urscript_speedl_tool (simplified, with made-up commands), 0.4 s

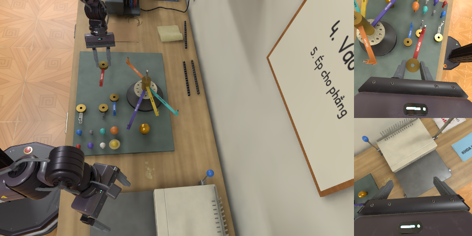R -45 703 141, 45 88 -16, -32 -1 -95, 110. L -172 856 739, 13 87 -48, -97 0 -25, 36. Base. Camera 984, 14 85 50, 99 -16 0

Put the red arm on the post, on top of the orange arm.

right: speedl(in_tool([0.000, 0.000, -0.001, 0.00, 0.00, 0.00]), a=5)
right: rq_move(0)
left: speedl(in_tool([0.151, -0.160, -0.048, -0.07, 0.00, 0.10]), a=5)
left: rq_move(199)
set_base([0.000, 0.000, 0.000])
